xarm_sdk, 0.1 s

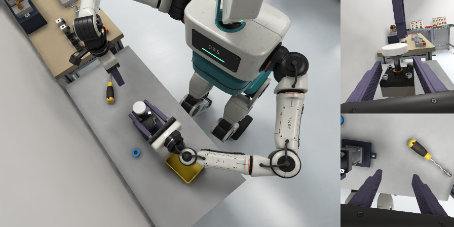R 426 -252 209, 0 0 -100, -21 -98 0, 66. L 461 -103 158, -7 -100 0, -100 7 0, 68. Base. Camera 592 265 961, -23 -31 -92, -66 75 -9
right.set_servo_cartesian([425.6, -251.8, 209.5, 180.0, 0.0, -12.1])
right.set_gripper_position(436)
left.set_servo_cartesian([460.8, -103.1, 158.3, 84.8, -89.8, 1.3])
left.set_gripper_position(450)
base.move(0.0, 0.0, 0.0)

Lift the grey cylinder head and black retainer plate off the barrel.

right.set_servo_cartesian([425.7, -251.7, 209.7, 180.0, 0.0, -12.1])
left.set_servo_cartesian([462.5, -103.5, 159.3, 79.7, -89.8, 6.3])
